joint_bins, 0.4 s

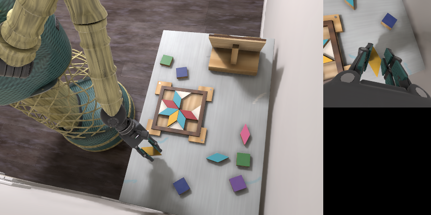R joints 136 4 -48 136 -35 28 -119, 456 -635 74, 30 -45 -84, -84 -55 0, 33. Torso joints 596. Camera 600 -919 1077, -6 41 -91, 96 -24 -17

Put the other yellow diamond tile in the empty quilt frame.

134 123 138 129 106 146 102 54 128
